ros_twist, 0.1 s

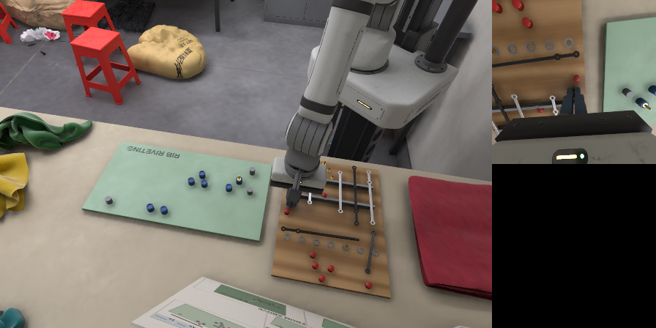R 514 181 25, 0 0 -100, 62 -78 0, 3. Base. Camera 869 408 650, -42 -47 -77, -76 65 2

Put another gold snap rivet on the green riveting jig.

twist: {linear: {x: 0.001, y: 0.003, z: 0.080}, angular: {x: 0.00, y: 0.00, z: 0.00}}
gripper: {position: 0.000}
cmd_vel: {linear: {x: 0.000, y: 0.000}, angular: {z: 0.00}}
